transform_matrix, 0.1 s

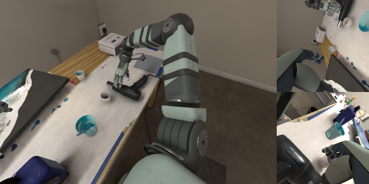R 483 -390 970, -1 0 -100, -17 99 0, 81, tips 13 -10 103, 18 86 105, 3 89 105, -11 90 102. L 542 69 1141, 47 0 -88, -23 97 -12, 81, tips 13 9 104, 20 -87 105, 5 -87 105, -8 -34 56. Base. Head -53 50. Camera 149 -64 1446, 36 -52 -78, -80 -60 3
right matrix: -0.986 -0.165 -0.007 0.483 -0.165 0.986 -0.005 -0.390 0.008 -0.003 -1.000 0.970; gripper: 0.081; thumb: 0.013 -0.010 0.103; index: 0.018 0.086 0.105; middle: 0.003 0.089 0.105; ring: -0.011 0.090 0.102
left matrix: -0.854 -0.225 0.469 0.542 -0.254 0.967 0.002 0.069 -0.454 -0.118 -0.883 1.141; gripper: 0.081; thumb: 0.013 0.009 0.104; index: 0.020 -0.087 0.105; middle: 0.005 -0.087 0.105; ring: -0.008 -0.034 0.056
base: 0.000 0.000 0.000
head: -0.927 0.867

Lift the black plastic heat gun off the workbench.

right matrix: -0.987 -0.163 -0.009 0.480 -0.163 0.987 -0.006 -0.392 0.010 -0.004 -1.000 0.950; thumb: 0.013 -0.010 0.104; index: 0.018 0.089 0.104; middle: 0.004 0.089 0.105
left matrix: -0.854 -0.225 0.470 0.542 -0.254 0.967 0.002 0.069 -0.455 -0.118 -0.883 1.141; middle: 0.005 -0.088 0.105; ring: -0.008 -0.034 0.055
